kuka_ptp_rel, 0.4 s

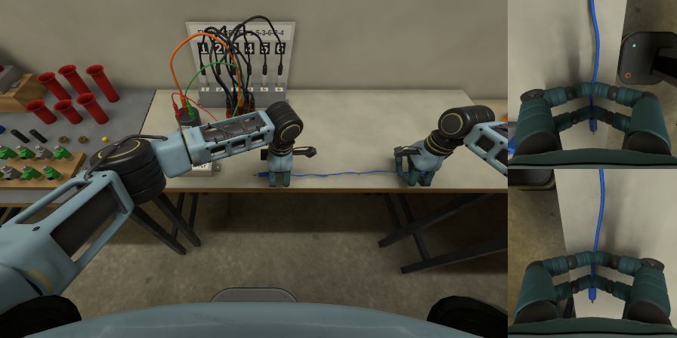R joints 43 69 -55 84 77 -79 11, 466 -446 10, 0 3 -100, 100 0 0, 0, tips 19 -5 109, 19 7 109, -19 5 109, -19 -6 109. L joints 64 0 -82 68 64 -86 67, 463 -72 11, -1 -4 -100, -100 0 1, 0, tips 19 5 109, 19 -7 109, -19 -6 109, -19 5 109. Torso joints 735. Base. Head 0 57. Camera 125 -4 572, 54 0 -84, 0 -100 0

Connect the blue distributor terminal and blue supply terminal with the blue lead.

R: PTP_REL {A1 -0.10, A2 -1.56, A3 4.76, A4 -7.54, A5 14.64, A6 -2.80, A7 -8.53}
R: SET_thumb({thumb_x 0.0, thumb_y -1.5, thumb_z 1.0})
R: SET_index({index_x 0.0, index_y 2.0, index_z 2.0})
R: SET_middle({middle_x 0.0, middle_y 2.0, middle_z 2.0})
R: SET_ring({ring_x 0.0, ring_y -2.0, ring_z 2.0})
L: PTP_REL {A1 -3.52, A2 10.80, A3 5.92, A4 13.54, A5 3.21, A6 8.03, A7 -0.12}
